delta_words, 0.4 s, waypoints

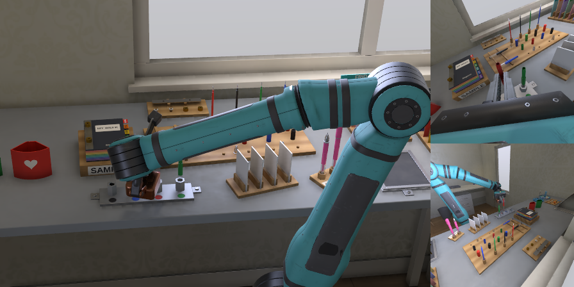R -110 906 1452, 17 43 89, 98 1 -19, 8. Camera 1047, 2 52 85, 100 -3 0

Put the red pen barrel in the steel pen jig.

R left 1 down 10 near 2 tipright 1 close 8
